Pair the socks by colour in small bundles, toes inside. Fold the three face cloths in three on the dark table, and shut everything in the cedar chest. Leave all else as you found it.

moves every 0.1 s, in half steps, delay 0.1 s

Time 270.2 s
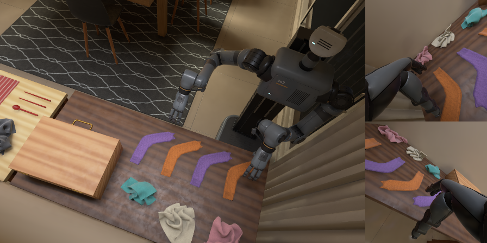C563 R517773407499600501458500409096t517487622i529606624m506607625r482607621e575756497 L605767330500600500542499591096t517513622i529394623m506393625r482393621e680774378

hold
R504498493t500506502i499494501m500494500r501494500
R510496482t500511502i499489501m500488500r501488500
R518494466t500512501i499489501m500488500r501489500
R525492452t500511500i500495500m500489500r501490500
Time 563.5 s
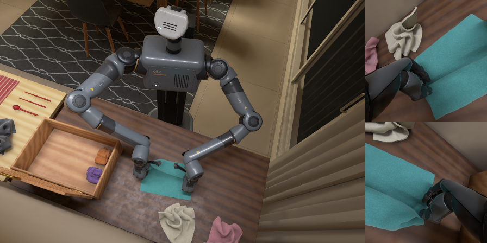C563 R473804335523587544461550423019t517529624i525564625m506565625r486564621e406700382 L528804320507587549514450586013t517468623i525439624m506439624r486438621e598729379

R498486499495498504500t500493500m500506500r499506500 L503488499493500500500t500509500i501492500m500491500r499492500
R498478496490496508500 L503482495489500502500t500507500
R497472493486494507500i500502500r500502500 L503478492486500503500
R497472491483494508500t500499500 L502476489482500502500
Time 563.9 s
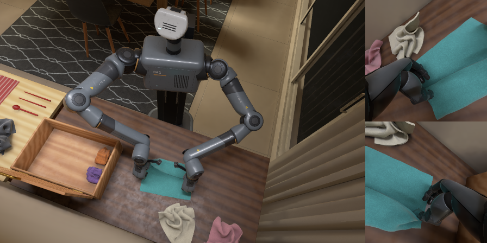C563 R473800333519590540461544419033t517522624i526571625m506571625r485572621e406697382 L528801318507590544514456588032t517478623i526429624m506428624r485429621e600728381

R498474489482492509500 L500476490481500504500
R499476487484490509500 L501476488481500504500
R499476487484490509500 L501478488481500504500e488498492
R501478488483488508500 L501480488482500502500e487498491
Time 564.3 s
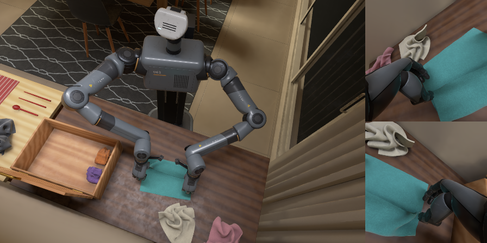C563 R472794329512595529464531412034t517521624i526572625m506572625r485572621e406694383 L527796315504595530515469594034t517478623i526428624m506428624r485428621e603726383

R502482489481488507500 L501482491482500502500e487502491
R501486491484488506500 L499484494483500503500e485506490
R503490492487490505500 L501488496486500503500
R502496494491492503500 L499492497491500503500
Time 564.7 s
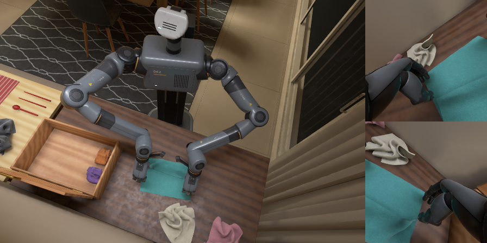C563 R473790326505598517471518406034t517521624i526572625m506572625r485572621e405693383 L527792312503598518516482597034t516478623i526428624m506428624r485428621e606725384

R501500498494494501500 L501498498494500501500
hold
L501500503
R499502504
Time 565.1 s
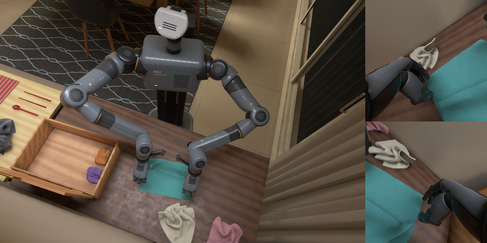C563 R473789324504599514475514404034t517521624i526572625m506572625r485572621e405693383 L527791311502599514516486598034t516478623i526428624m506428624r485428621e606726385

R501502503499500502500
L502502504
R499502504
hold
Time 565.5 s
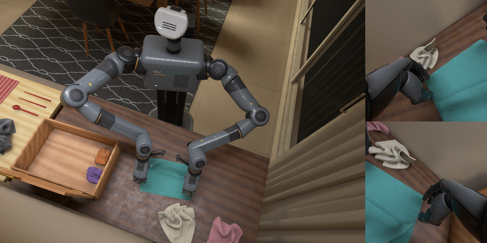C563 R473789324504599513474514404034t517521624i526572625m506572625r485572621e405693383 L527791311502599514516486598034t517478623i526428624m506428624r485428621e606726385

hold
hold
R499500504 L501500503
hold
R499502504
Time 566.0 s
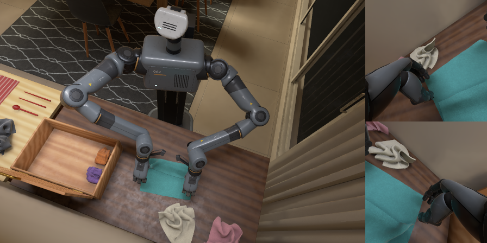C563 R473789324504599513474514404034t517521624i526572625m506572625r485572621e405693383 L527790311502599514516486598034t516478623i526428624m506428624r485428621e606725385

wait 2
R500504510499498502500t500505500i500495500m500495500r500495500 L501502498497500501500t500498500r500502500
R500508517497498501500t501509498i500496499m500497499 L500504493494500501500t501491499i500504500m500502500
R500514524494496501500t500502500i500499500m500498500r500499500 L501508488494500501500t500498500i500501500m500501500r500501500
R500520532491494503500t500504499i500498499m500498499r500499500 L500510483493500500500t501491498i500505499m500503499
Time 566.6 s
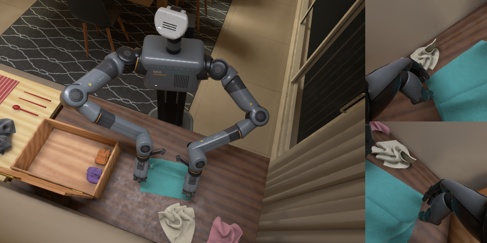C563 R473789325503599512475512404027t517525623i525568624m506569625r485568621e405693384 L527791309502599512516488598030t517476623i526429624m506428624r485430621e606726385

R502524533491494503500t501513497i499492499m500495499 L500512478490500500500t500503501i500499500m500501500
R503526531492494502500t500499500i500501500m500499500 L502514479489500502500
R502528526493494503500t501507499i500497500m500498500e513520487 L501516484492500502500
R501532520493494503500t499493502i500503501m500502501 L500518486492500502500
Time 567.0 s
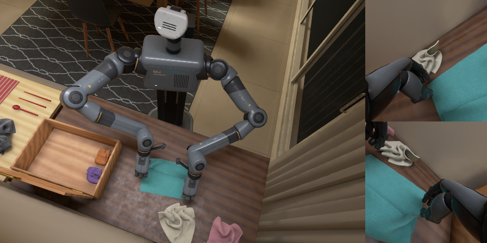C563 R473794331502600505479506402015t518534622i525564624m506565624r486568621e403697385 L527793304501600506516494599027t517474623i526431624m506430624r485430621e604728384

R503532517494496501500 L501518488t500501500
R502536516496496502500 L501518491494500501500
R500534510496496502500 L500518493494500501500
R500530507 L501518496494500501500
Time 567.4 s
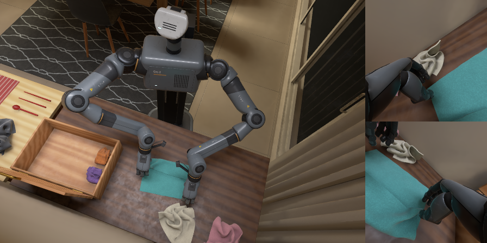C563 R474801334500600501483501401023t517527623i525567625m506567625r486567621e404703384 L527797300500600501516499599030t517476624i526430624m506430624r485430621e602732384

R500524507 L503514499
R498518506500498500500 L501510503
hold
R499504504
